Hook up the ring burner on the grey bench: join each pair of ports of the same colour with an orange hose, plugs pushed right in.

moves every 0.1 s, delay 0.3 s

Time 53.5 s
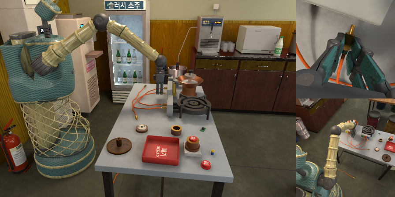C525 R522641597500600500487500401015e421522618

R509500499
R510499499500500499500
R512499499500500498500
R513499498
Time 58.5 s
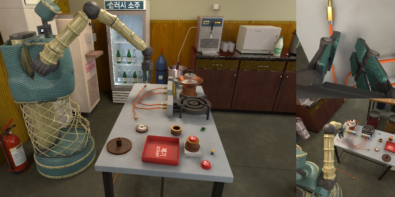C525 R498633642501600500586499449031e404502625

R493517511
R496510505
hold
hold
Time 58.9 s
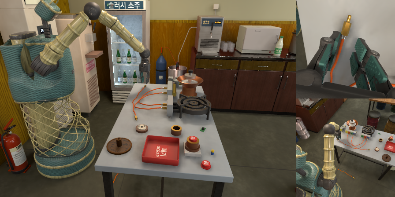C525 R493641652500600500595500469031e405504627

R500500500
hold
R500502501
R501506502
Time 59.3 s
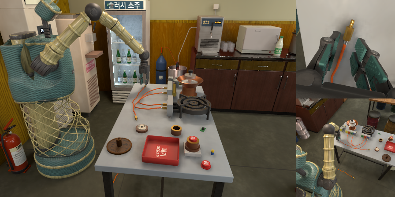C525 R492643652500600500595500469031e406505628

R501511503500501500500
R501517503
R500518502500501500500
R500515500
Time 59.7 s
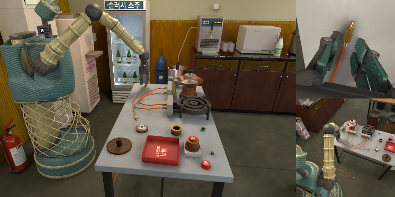C525 R493645653500600500595500468031e407507628

R500508500
hold
R499502500500500500469
hold
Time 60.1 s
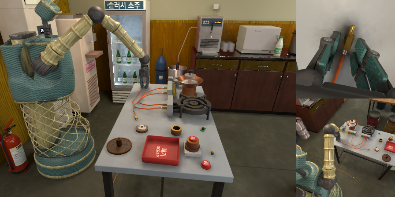C525 R493651653500600500595500467031e410510629

hold
R500502501
hold
hold
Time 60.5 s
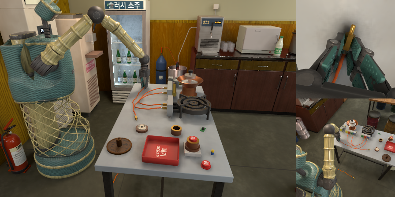C525 R493651653500600500595500467016e409510629

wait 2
R500495500
R501487500
R505475500500504500500
R509468500500509500500
R512470499500513500500e491492507
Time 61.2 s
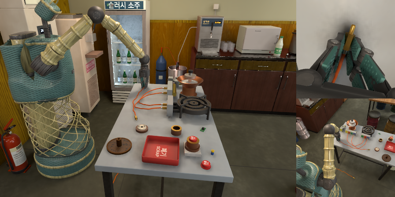C525 R493650653500600500595500467015e409509629

R512476499500516500500e493496511
R514480500500518500500
R515482500500518500500
R517484500500518500500
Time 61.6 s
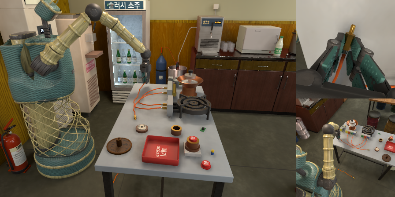C525 R497638653500600501588500453015e405505631

R518485500500518500500
R519486500499519500500
R519486500500519500500e505507504
R519487501500518500500e508507497
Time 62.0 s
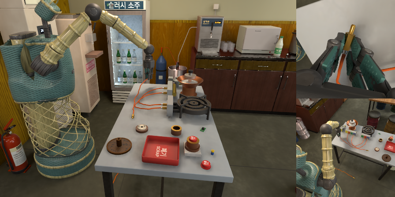C525 R504630653500600501572501431015e405507635

R520489500500518500500e508509499
R520490501500518500500
R521491503500518499500
R522495503499518499500e512515500
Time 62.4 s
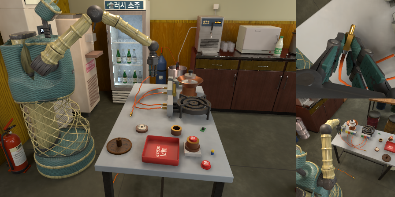C525 R512624652500600501550501413015e408510636

R521500504500518500500e515517496
R518508504500519500500e513519503
R513515507500518499500e510519509
R508521509500518499500e509517506
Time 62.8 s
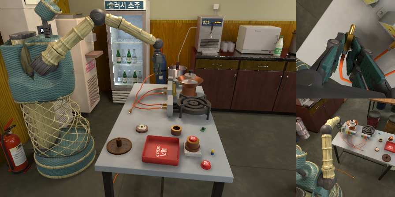C525 R522621653500600500524500403015e413517637

R504525509500517500500e510515502
R502530509500512500500e510516503
R502532509500507500500
R503524507
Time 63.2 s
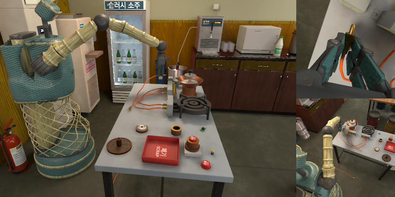C525 R527627656501600500499500400015e417523639

R504515503
R502505501
hold
hold
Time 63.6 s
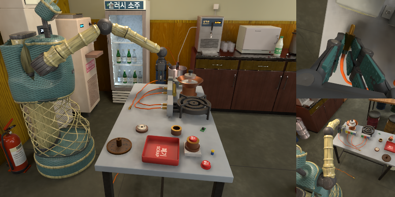C525 R529640659500600500487500401015e421532641

R500500500
hold
R504500501
R507499502
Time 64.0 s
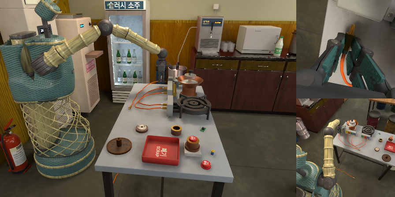C525 R529641660500600500487500401015e422532641

R508500501
R508500500
R507499500
R507499499
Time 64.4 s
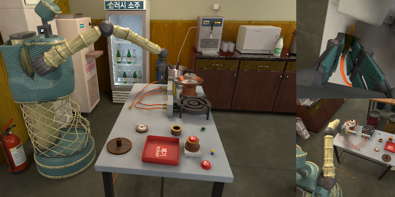C525 R531641660500600500487500401015e423534641

R509500499500501499500
R511501499
R512500499500500498500
R513500498
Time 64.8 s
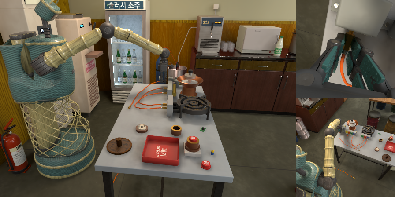C525 R534641660500600500487500401015e425538640

R515500498
R516500498500500497500
hold
hold
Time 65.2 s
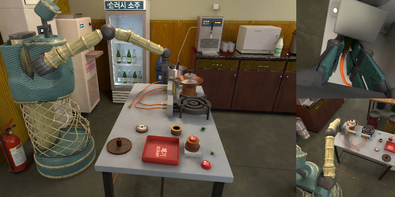C525 R536641659500600500487500401015e426541640

R506500499500500497500
R501500499500500498500
R499500500
R497500500
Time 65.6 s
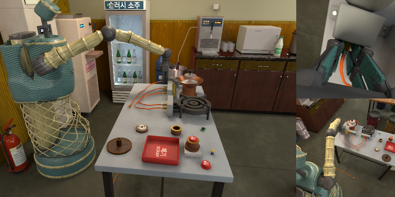C525 R537641659499600500487500401015e427542639

hold
hold
R497500500500500500516
hold
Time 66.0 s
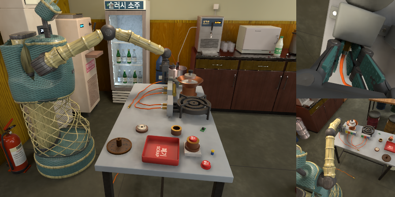C525 R537641659501600500487500401015e426540639

hold
hold
R500499500
R497494501
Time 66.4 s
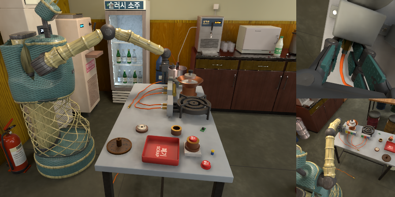C525 R536641659501600500487500401032e425539640

R493488499
R484481492500502500500
R477478483500505500500
R474484472500510500500
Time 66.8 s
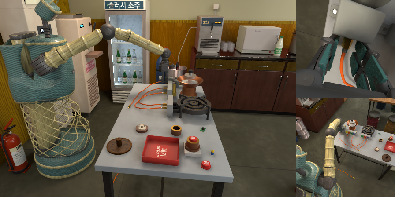C525 R535640659501600500487500401031e424536640

R474492465500514501500
R477498465500517501500
R479499468500518501500
R480499470499519501500
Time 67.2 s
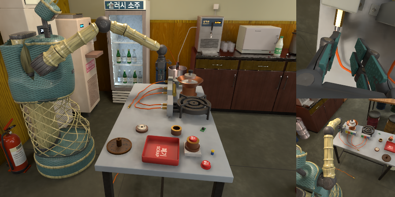C525 R527633652502600500479500402031e418524638

R480500470499519500500
R480500469500518500500
R479499469500518501497
R480499469499518501500
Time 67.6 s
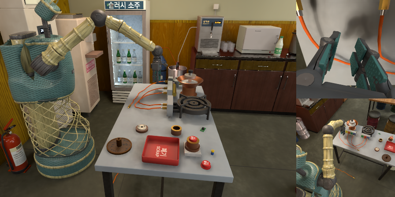C525 R517632638501600500454500411031e412515635

R480500470499518500497
R481500471500518500500
R480499470500519501500e492492500
R480499469500518501500e492492501
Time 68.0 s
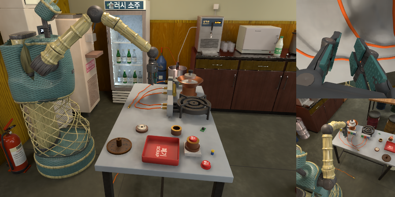C525 R507633625501600500431500428028e407508634

R480500470499518500500e492492500
R480500470499518500500e493492498
R480499469500518500500e494493498
R480500470500518500500e495494497
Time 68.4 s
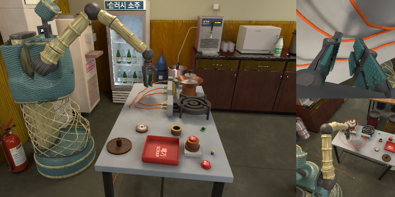C525 R497633610500600500412500453025e402503633

R480500470500518501500
R480499470499519501500
R480499470499518500500
R480500471500518500500
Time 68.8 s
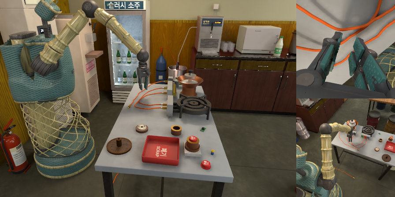C525 R489633598501600500403501476025e400500632

R480500469500518500500
R479502467500518501500
R478505467499517501500
R479514469499513500500
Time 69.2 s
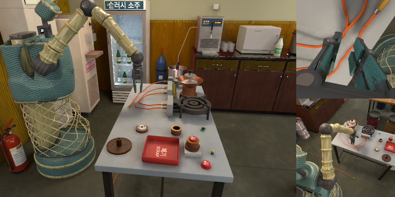C525 R480632585501600500400501504025e398498630

R482522474500508500500
R489521483500504500500
R495516492
R498507499
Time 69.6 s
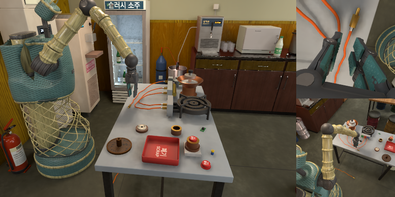C525 R469637570500600500404500529025e400498623

hold
R500499500
hold
R500500500
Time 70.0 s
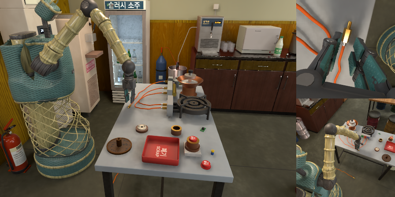C525 R467643567500600500405500531025e401499620

R500504501500499500500
R500509501500498500500
R500515500500498500500
R500518500500498500500
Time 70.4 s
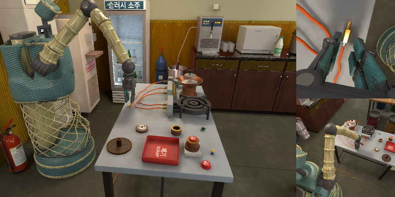C525 R467643566500600499405500531025e402499620

R500516500500498500500
R500511500
R500505500
hold
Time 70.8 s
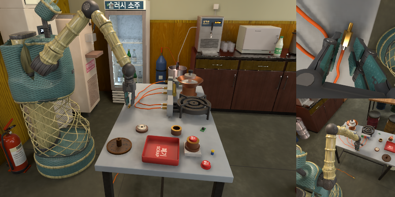C525 R467649567500600500404500528025e404502618

R500502500500500500475
hold
hold
hold
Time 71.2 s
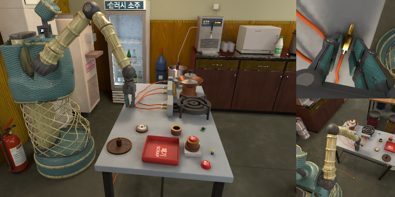C525 R467651566500600500404500527025e406503616

hold
hold
R500495500
R500487500
R500473501500498500500
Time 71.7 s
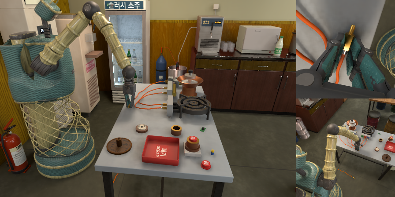C525 R467651566500600500404500527015e406503617

R500462502500495500500
R505463508500489500500
R511471515500484501500
R516482520500482501500
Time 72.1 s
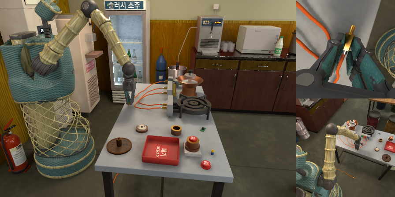C525 R467641567500600500403500524015e400498619

R518490523500482500500
R518495524500482500500
R519497525500482500500e502503504
R519499525500482500500e504504503
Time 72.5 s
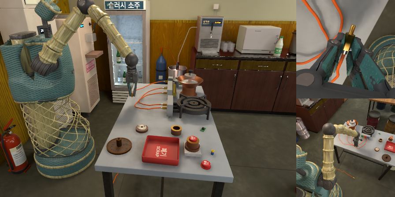C525 R473632573500600499400500501015e396495621

R519500525501482499500e504504501
R518500524501482499500e504504499
R518499524500482500500
R519499525500482500500
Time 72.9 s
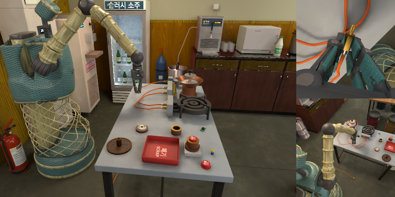C525 R481631584500600499403499474015e397496623

R519500525501482500500
R518500525501482500500
R518500524501482499500
R518499525500482499500
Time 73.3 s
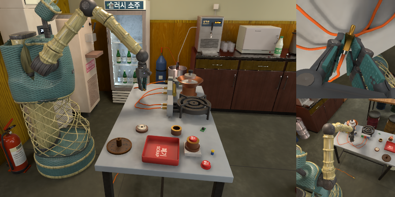C525 R490631595500600499414499448015e400498623

R519499525500482500500
R519500525500482500500
R519501525501482500500
R518500524501482499500
